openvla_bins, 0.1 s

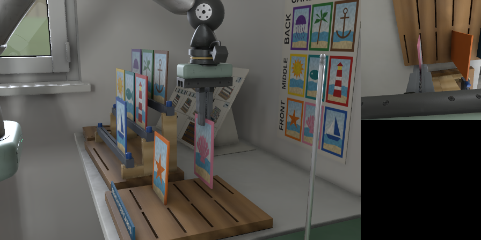R 52 -1 765, 0 98 21, -94 7 -34, 2. Base. Camera 348, 0 -98 -22

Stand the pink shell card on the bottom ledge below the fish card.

122 111 125 128 126 128 0 128 128 128
